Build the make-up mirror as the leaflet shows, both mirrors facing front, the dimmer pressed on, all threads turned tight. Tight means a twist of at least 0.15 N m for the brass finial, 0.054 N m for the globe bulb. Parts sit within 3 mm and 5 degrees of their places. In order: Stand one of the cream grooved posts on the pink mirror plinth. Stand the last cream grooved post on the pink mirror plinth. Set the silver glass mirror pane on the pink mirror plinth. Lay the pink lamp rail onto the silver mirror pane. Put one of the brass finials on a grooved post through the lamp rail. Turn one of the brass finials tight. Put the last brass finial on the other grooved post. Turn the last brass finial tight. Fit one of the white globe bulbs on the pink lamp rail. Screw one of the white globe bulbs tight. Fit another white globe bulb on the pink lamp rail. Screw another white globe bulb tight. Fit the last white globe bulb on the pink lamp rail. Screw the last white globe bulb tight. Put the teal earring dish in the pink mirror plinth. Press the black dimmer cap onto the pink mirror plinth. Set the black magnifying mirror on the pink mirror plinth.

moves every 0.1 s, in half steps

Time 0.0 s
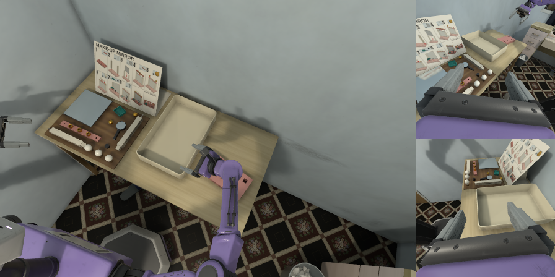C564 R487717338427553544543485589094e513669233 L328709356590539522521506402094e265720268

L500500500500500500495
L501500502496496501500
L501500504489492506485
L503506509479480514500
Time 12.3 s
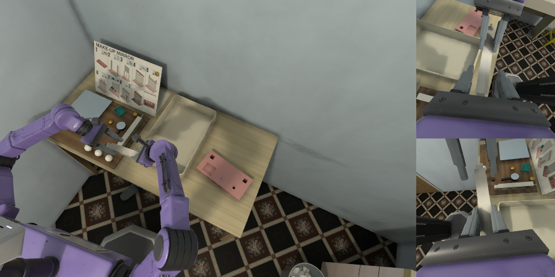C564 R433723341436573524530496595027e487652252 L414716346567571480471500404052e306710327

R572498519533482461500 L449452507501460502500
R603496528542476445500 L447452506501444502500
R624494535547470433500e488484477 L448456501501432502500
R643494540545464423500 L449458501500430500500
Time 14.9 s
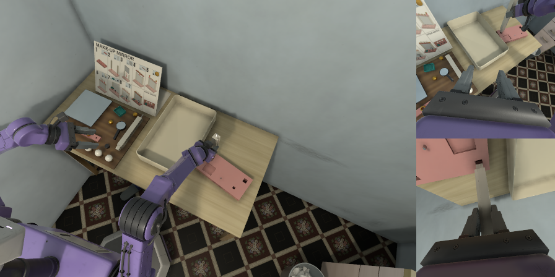C564 R516742363542571557420500559027e463655269 L397702348566571526537500407052e290703317

R498504494
R498508494503500497500
R497510497
R499512498
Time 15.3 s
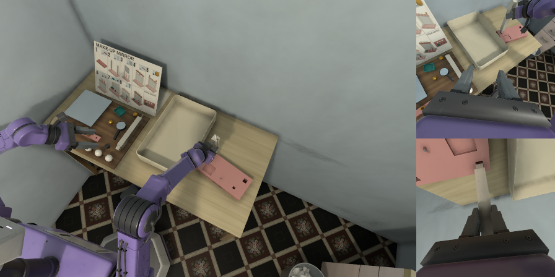C564 R515744362543570558420500559027e460655271 L397702347566571526537500407052e290703317

R499512498
R500512500
R499512498
R500512500
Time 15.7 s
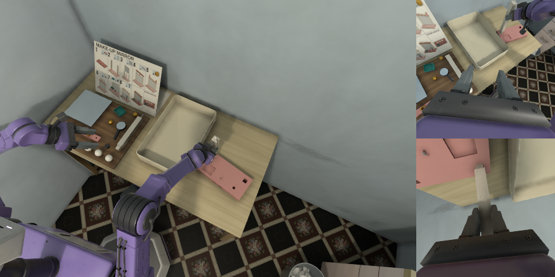C564 R515746362543570558420500559027e458656272 L397702347566571526537500407052e290703317

R499512498
R500512500
R500512500
R500514500
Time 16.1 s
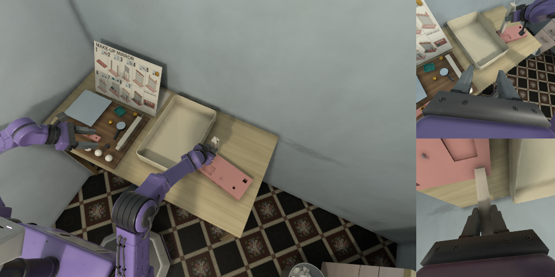C564 R515748362543570558420500559027e457658274 L397702347566571526537500407052e290703317

R500512500
R499512498
R499512498
hold
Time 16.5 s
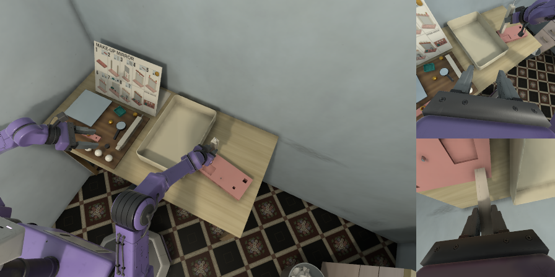C564 R515750362543569558420500559027e456659275 L397702347566571526537500407052e290703317

hold
hold
R503502501500500500500
hold
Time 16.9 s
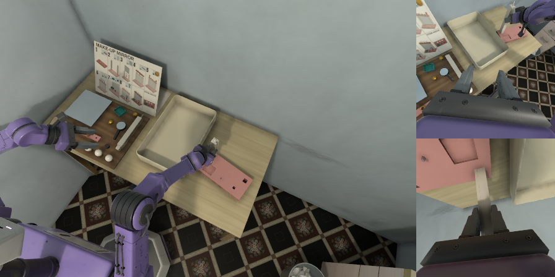C564 R515750362543569558420500559027e456659275 L397702347566571526537500407052e290703317

hold
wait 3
R500502500500500500519
R500502500498500501500
hold
